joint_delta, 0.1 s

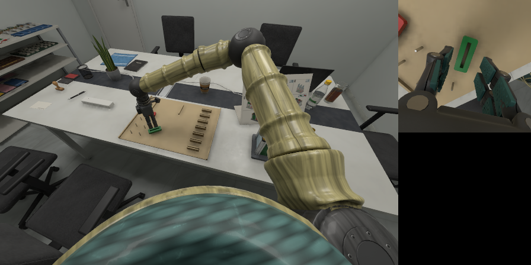R joints 103 12 61 89 -75 -65 -29, 755 101 91, 0 0 -100, -99 -17 0, 48. Torso joints 617. Base. Head -15 51. Camera 124 -20 709, 61 -16 -78, -26 -97 0

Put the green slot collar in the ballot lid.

R498500499498501500494500 B500500500 E500500
